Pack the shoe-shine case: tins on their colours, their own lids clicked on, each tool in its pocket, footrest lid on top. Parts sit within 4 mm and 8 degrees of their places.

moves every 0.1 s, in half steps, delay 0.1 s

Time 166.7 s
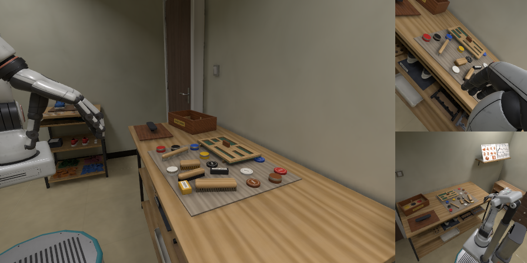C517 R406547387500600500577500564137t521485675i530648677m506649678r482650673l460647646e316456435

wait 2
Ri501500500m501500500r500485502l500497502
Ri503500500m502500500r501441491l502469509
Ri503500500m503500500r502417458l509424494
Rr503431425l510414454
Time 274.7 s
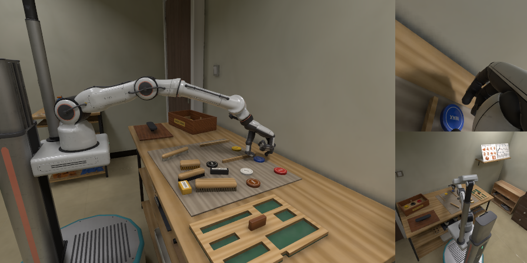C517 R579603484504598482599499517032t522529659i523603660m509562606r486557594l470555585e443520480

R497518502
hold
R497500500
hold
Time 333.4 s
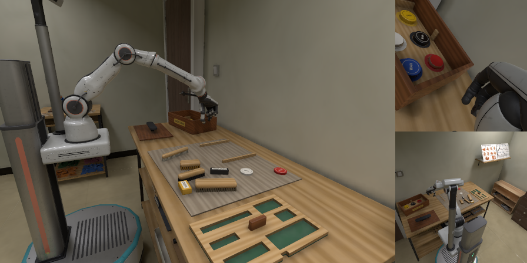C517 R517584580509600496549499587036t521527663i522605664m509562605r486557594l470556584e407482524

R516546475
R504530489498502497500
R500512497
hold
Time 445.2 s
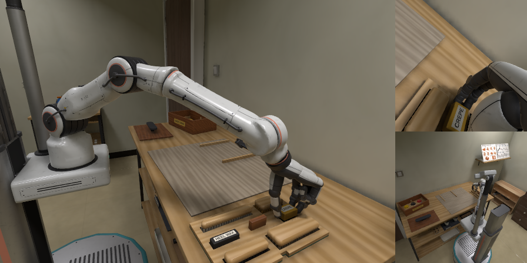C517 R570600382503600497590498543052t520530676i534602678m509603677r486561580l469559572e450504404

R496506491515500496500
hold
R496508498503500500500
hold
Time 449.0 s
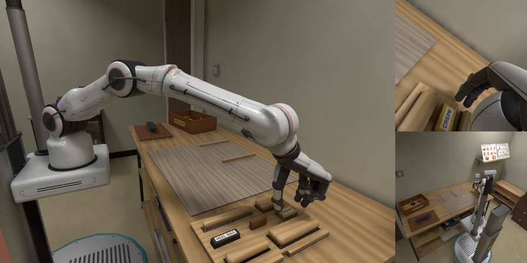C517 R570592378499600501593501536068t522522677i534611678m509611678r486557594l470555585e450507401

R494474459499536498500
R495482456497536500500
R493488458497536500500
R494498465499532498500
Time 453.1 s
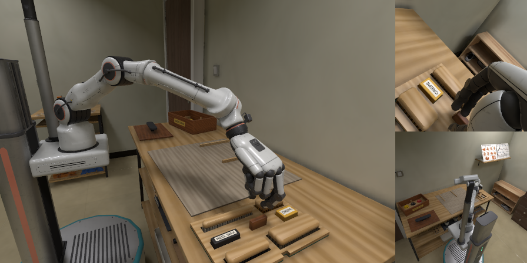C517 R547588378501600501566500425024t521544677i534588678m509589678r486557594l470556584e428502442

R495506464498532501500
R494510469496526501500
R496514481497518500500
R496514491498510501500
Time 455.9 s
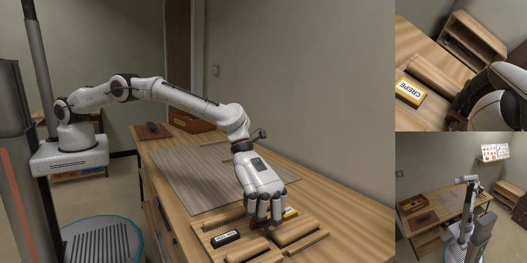C517 R546599369501600500544499410015t521548677i534584678m509584678r486557594l470556585e434516440

Ri500494500m500495500
Rt501508498i499497499m500498499r500500499
Rt502521494i498494497m499494496r500500496l501500497
Rt503531489i497490495m499490494
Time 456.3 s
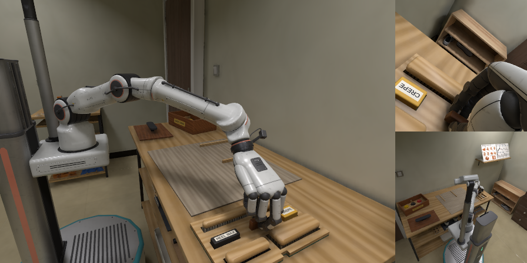C517 R546599369501600500544499410011t521548677i534580679m509580678r486557594l470556585e434516440

Rt504531488i497487494m499487493r500500496l501501496
Rt504529489i498486495r500500496l501501496
Rr500500496
Rr500501496l500501497
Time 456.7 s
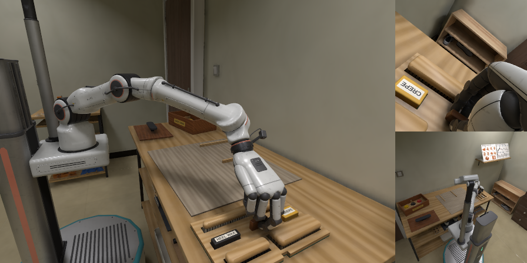C517 R546599369501600500544499410008t521552676i533581678m509581677r486557589l470557580e434516440

Rr500501496l500501497
hold
R496494505t503529489r499501496l500501497
R494488515500498500500
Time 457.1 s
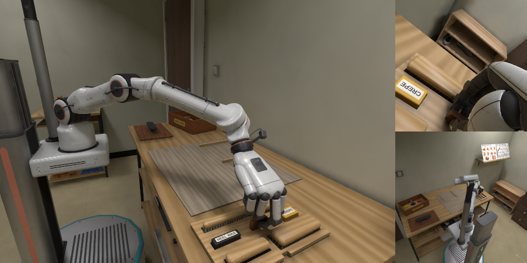C517 R546599369501600500544499410008t521551676i534581678m509581677r487558584l470558576e434516440

R491480532500494500500r499501497l500501497
R487472552499490498500
R482466573499488498500i497486494r500502498
R478462591500484500500
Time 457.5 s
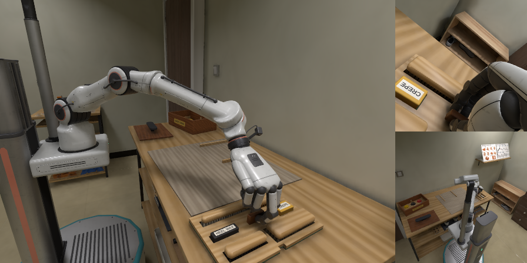C517 R545597375501600499548499412008t521552676i534581678m509581678r486558580l469559573e432508443

R476464601501482502500
R475468606501480502500
R475472606501480502500
R475472606501480502500
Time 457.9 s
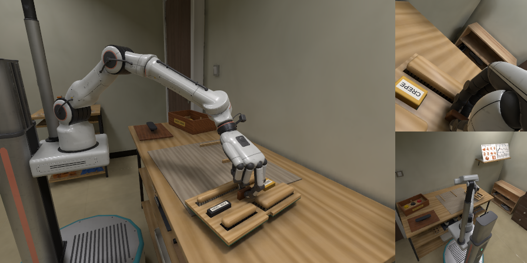C517 R540591396501600499559498419008t521552676i534581678m509581678r486560579l469559572e424490453

R475472606503480500500
R475472606503480500500
R476472608501480502500
R478474607501480502500
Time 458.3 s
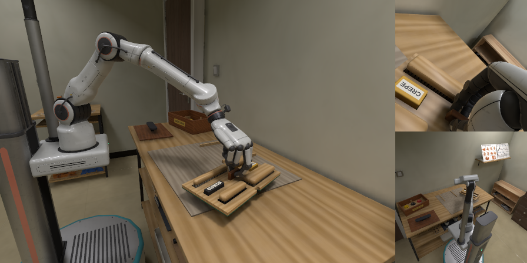C517 R535586420502600499571498429008t521552676i534581678m509581678r486560579l469559572e416479462

R476476608501480502500
R476476605501480502500
R475474606503480500500
R476474608503480500500
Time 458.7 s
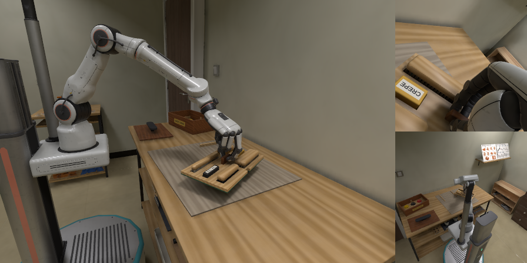C517 R530582443501600498581498441008t521552676i534581678m509581678r486560579l469559572e408472470

R476476605501482502500
R478478607501480502500
R478478607501480502500
R477476610503480500500
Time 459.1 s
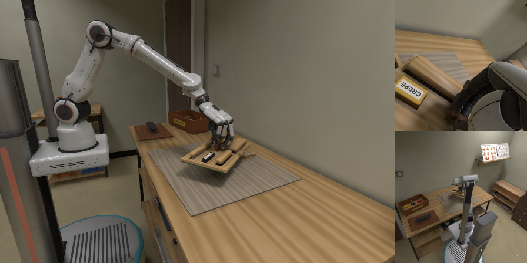C517 R525578467501600499588498453008t521552676i534581678m509581678r486560579l469559572e401467477

R476478608503480500500
R476478608501480502500
R478478607501480502500
R478478607503480500500
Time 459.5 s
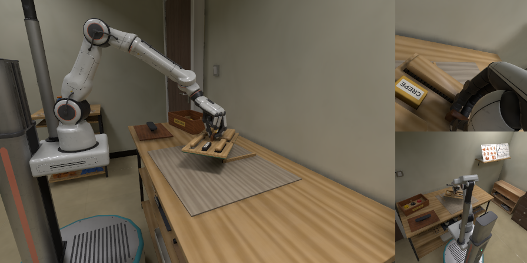C517 R520575491501600499594498467008t521552676i534581678m509581678r486560579l469559572e395464482

R481482582503484500500
R492488539
hold
hold
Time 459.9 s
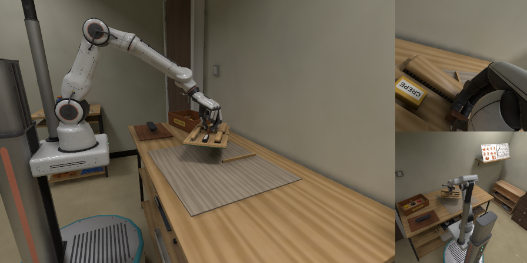C517 R516572508501600499597498478008t521552676i534581678m509581678r486560579l469559572e392463485

hold
R500494500
hold
R500496500
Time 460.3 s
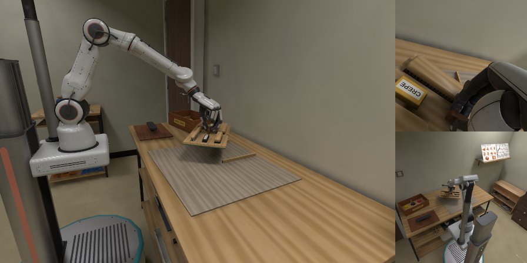C517 R517572508501600500597499478008t521552676i534581678m509581678r486560579l469559572e393464485

hold
R500494497t504528490m498485493r499501500
hold
hold
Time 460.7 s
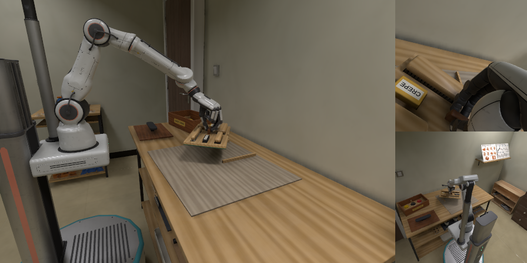C517 R517572508501600500597499478008t521552676i534581678m509581678r486560579l469559572e393464485

R488488547500490500500
R478482591500482500500
R474478612500480500500
R474480609500480500500
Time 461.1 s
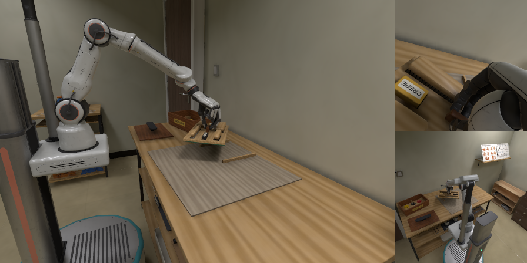C517 R515571517501600500599499484008t521552676i534581678m508581678r485561580l469559572e392464487

R474482609500480500500
R476482608503480500500
R476482608503478500500
R475482606503478500500
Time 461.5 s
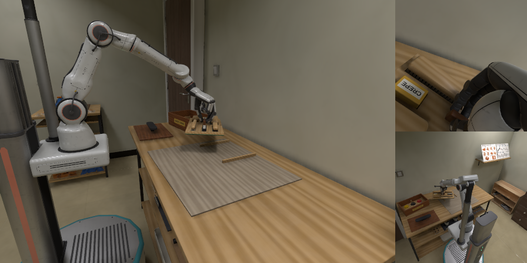C517 R510568541501600499600499499008t521552676i534581678m508581678r485561580l469559572e391464493

R475482606503480500500
R475482606502480499500
R476484605502480499500
R476486605503480500500
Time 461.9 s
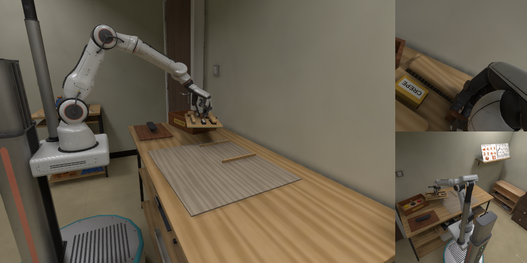C517 R505565565501600499599499515008t521552676i534581678m508581678r485561580l469559572e392466500

R476486605503480500500
R476486605503480500500
R476486605503480500500
R476486605503480500500
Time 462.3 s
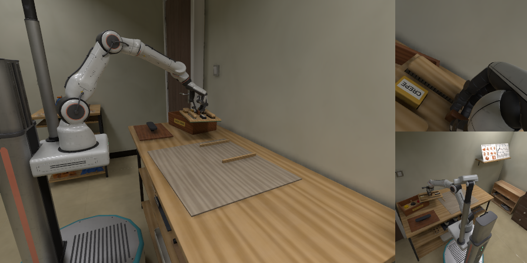C517 R500563589501600499596500529008t521552676i534581678m508581678r485561580l469559572e395471508

R476488605502480499500
R476490605503480498500
R476494605504480499500
R479496598503480500500
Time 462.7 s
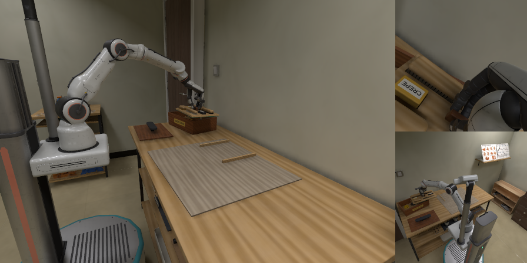C517 R494562613501600499590500544008t521552676i534581678m508581678r485561580l469559572e398478519

R481500592503482500500
R483502578504486499500t503528489i496485494
R487508560504490499500
R490510543504492499500
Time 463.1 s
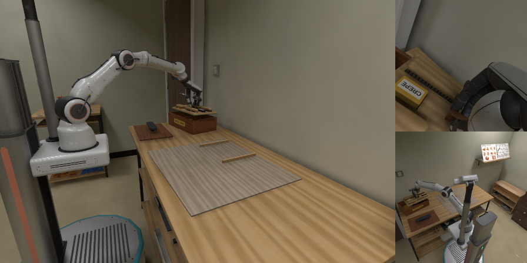C517 R490563634500600499583500555008t521552676i534581678m508581678r485561580l469559572e401490530

R495510524502494499500
R499506508
R500500500
R499498498503500500500
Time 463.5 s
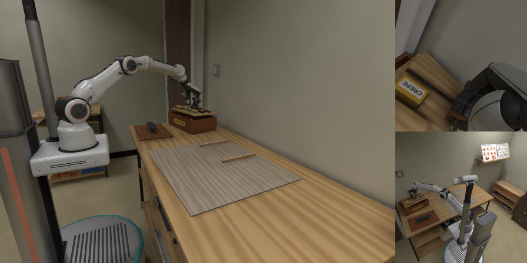C517 R489567640501600499581500559008t521552676i533581678m508581678r485561580l469559572e402495534

hold
hold
R499492496
hold
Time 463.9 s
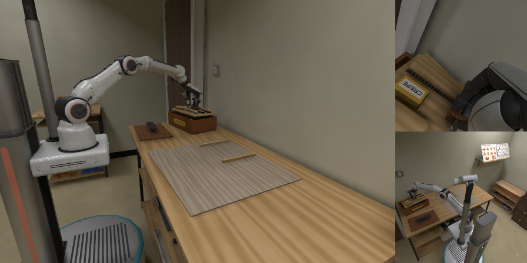C517 R489567641500600500581500559008t521552676i533581678m508581678r485561580l469559572e402495534

R498492494t502527490m500486492
R500492493
hold
R499492496
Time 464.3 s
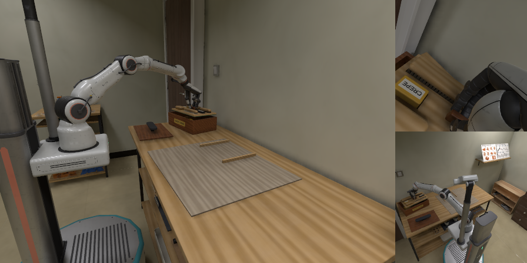C517 R489567640500600500581500559008t520552676i533581678m508581677r485561580l469559572e402494534

hold
hold
R493496508496498505500
R488502517493498508500
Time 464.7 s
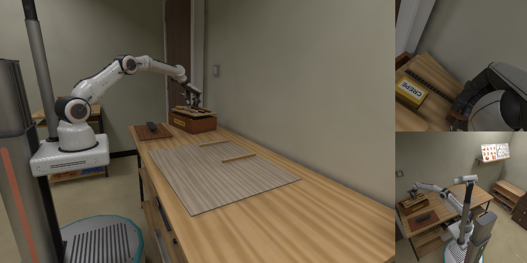C517 R489567640500600500581500559008t520552676i532581678m508581677r485561580l469559572e402494534

R486508518493498508500
R488508514495498504500
R490504513
R487500512
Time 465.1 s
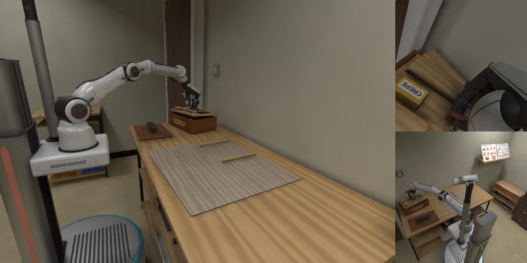C517 R486570644495600495580507560008t520552676i533581678m508581677r485561580l469559572e404503539

R492500506
R499502498504500502500
R500506497505500504500
R504504499504502502500
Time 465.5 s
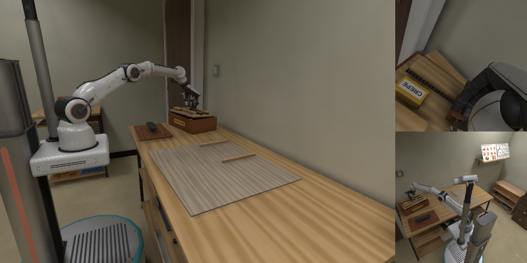C517 R485572645495600497580506560008t520552676i532581678m508581677r485561580l469559572e404504540

R504504499504502499500
R506502498503500498500
R502502496504500495500
R499504496507500492500
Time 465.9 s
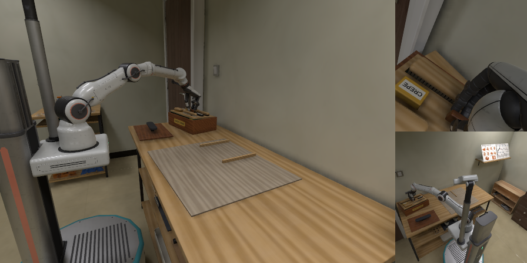C517 R486574646495600499580505560008t520551676i532581678m508580677r485561580l469559572e405504539

R498506494507500492500
R497510492506500491500
R495518494
R496524495
